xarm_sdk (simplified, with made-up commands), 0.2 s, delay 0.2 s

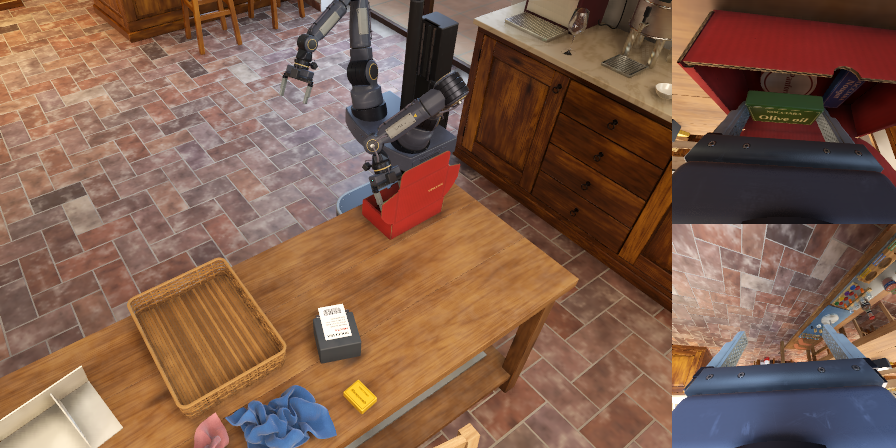R 385 -250 914, 49 21 -85, -40 92 0, 110. L 385 432 826, -1 58 -82, -100 -2 0, 95. Base. Camera 1346 1465 2112, -40 -58 -71, -82 57 0
right.set_servo_cartesian([385.5, -250.3, 913.7, -180.0, 32.1, -156.3])
right.set_gripper_position(848)
left.set_servo_cartesian([385.0, 432.3, 826.0, -179.9, 35.3, -88.6])
left.set_gripper_position(732)
base.move(0.0, 0.0, 0.0)

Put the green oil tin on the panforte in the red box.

right.set_servo_cartesian([385.3, -250.3, 913.8, -179.9, 32.1, -156.2])
left.set_servo_cartesian([383.9, 432.4, 793.6, -180.2, 35.2, -88.7])
left.set_gripper_position(833)
base.move(-0.1, 0.1, 0.0)
